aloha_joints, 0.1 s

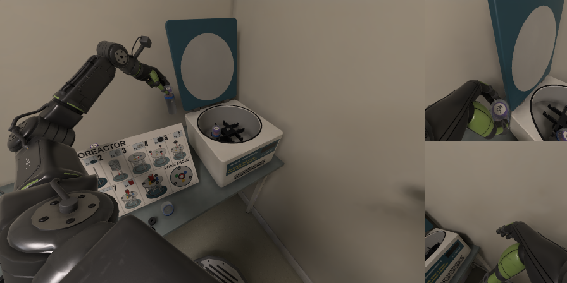R joints -2 56 33 128 -99 71 -117, 420 -306 1141, 29 76 -58, 93 -36 -1, 96, tips 15 -12 123, 21 106 124, 4 106 125, -13 107 122, -28 104 102. L joints 60 79 -32 84 78 -70 48, 525 525 1163, 31 -40 -86, -79 -61 0, 37, tips 19 -19 125, 24 -72 125, 6 -70 125, -10 -43 56, -22 -42 51. Torso joints 457. Base. Head 30 44. Camera 93 42 1431, 63 36 -69, 50 -87 0
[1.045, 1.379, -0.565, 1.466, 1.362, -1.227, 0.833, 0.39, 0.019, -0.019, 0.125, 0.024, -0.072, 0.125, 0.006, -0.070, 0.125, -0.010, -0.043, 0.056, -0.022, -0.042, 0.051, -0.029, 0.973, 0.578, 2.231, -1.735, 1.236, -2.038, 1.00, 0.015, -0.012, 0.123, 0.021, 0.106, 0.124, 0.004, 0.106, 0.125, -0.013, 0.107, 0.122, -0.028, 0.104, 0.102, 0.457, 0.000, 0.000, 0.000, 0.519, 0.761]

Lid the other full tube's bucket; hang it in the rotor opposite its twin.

[1.050, 1.369, -0.567, 1.489, 1.345, -1.236, 0.863, 0.23, 0.020, -0.037, 0.121, 0.023, -0.061, 0.123, 0.006, -0.063, 0.123, -0.010, -0.043, 0.056, -0.022, -0.042, 0.051, -0.029, 0.973, 0.577, 2.230, -1.735, 1.236, -2.039, 1.00, 0.015, -0.012, 0.123, 0.021, 0.106, 0.124, 0.004, 0.106, 0.125, -0.013, 0.107, 0.122, -0.028, 0.104, 0.102, 0.458, 0.000, 0.000, 0.000, 0.518, 0.761]
